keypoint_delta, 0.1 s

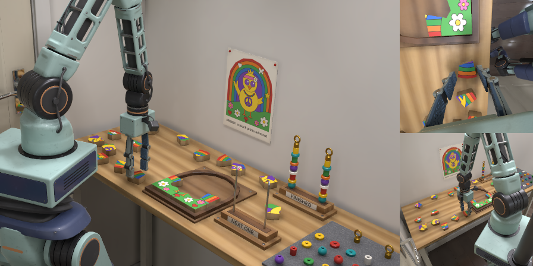R -159 804 1585, -1 100 0, -56 -1 -83, 55. Base. Camera 848, 2 39 92, 100 -4 0

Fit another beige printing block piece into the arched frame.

R500508500500500500500500500 B500500500
